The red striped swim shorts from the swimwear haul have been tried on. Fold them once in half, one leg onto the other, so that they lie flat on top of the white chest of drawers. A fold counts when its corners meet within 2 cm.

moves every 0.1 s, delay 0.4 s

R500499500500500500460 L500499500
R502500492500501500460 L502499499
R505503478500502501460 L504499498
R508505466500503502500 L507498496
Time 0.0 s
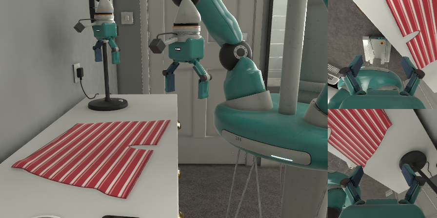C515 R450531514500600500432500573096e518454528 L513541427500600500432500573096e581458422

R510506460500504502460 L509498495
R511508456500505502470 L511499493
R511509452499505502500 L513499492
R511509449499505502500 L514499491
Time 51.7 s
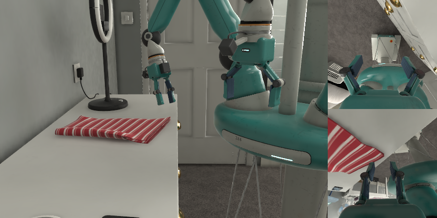C515 R501565517522593472578501563041e529451536 L546540407500600500432500573096e609449411

R493483502501483508500
R491485503501483508500
R489486504501483507500
R487488504501482507500
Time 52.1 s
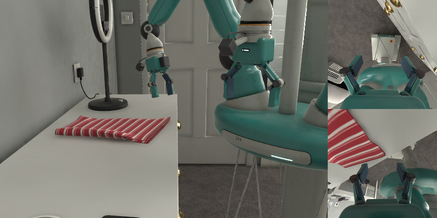C515 R498559518518596478561507579081e534449534 L546540407500600500432500573096e609449411

R485491505501482508500
R481494506501483508500
R479496506501483508500
R477498506501483508500
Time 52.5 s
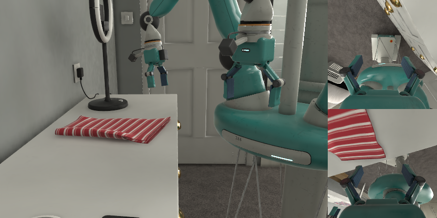C515 R494553519512598483538511592096e539447534 L546540407500600500432500573096e609449411

R477499506501483508500
R477499506501483508500
R477498505501483508500
R477497504501483508500
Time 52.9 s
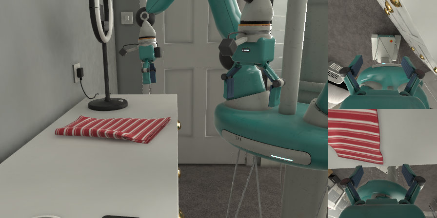C515 R486551522504599487511513599096e539447534 L546540407500600500432500573096e609449411

R478497503501482508500
R480498503501482508500
R482498503501483508500
R483497504501484508500
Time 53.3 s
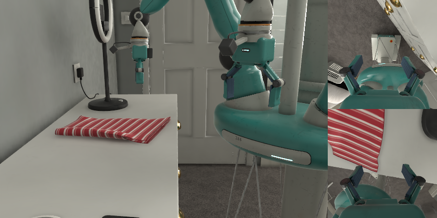C515 R475550524496599488484511598096e535448534 L546540407500600500432500573096e609449411

R485497504501484508500
R487498503501486507500
R489498503501489505500
R489498503501493503500
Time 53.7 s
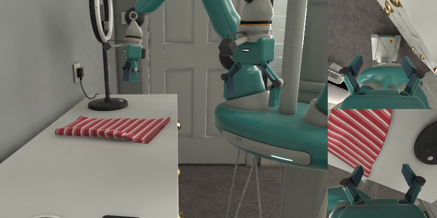C515 R467550525488598487458507591096e532449534 L546540407500600500432500573096e609449411

R488498503500496502500
R492499502
R498499501500500501500
hold
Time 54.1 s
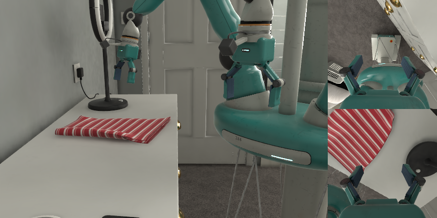C515 R461549526482597486441501581096e530450534 L546540407500600500432500573096e609449411

hold
hold
hold
hold
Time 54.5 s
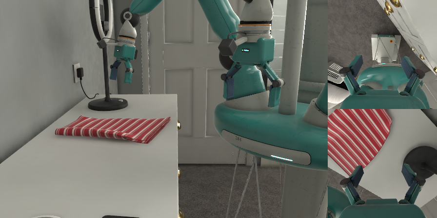C515 R458549527481597485439500580096e528451535 L546541407500600500432500573096e609449411

hold
hold
hold
hold
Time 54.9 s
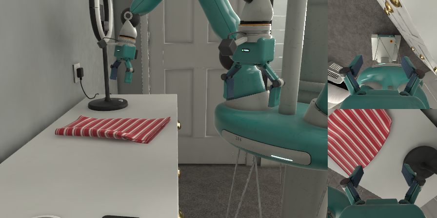C515 R458549527481597485439500580096e528451535 L546540407500600500432500573096e609449411

hold
hold
hold
hold
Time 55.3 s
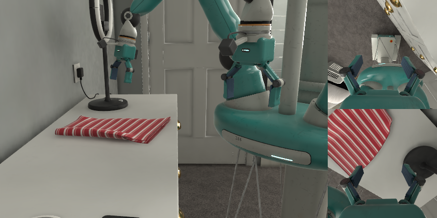C515 R458549527481597485440500580096e528451535 L546540407500600500432500573096e609449411

done
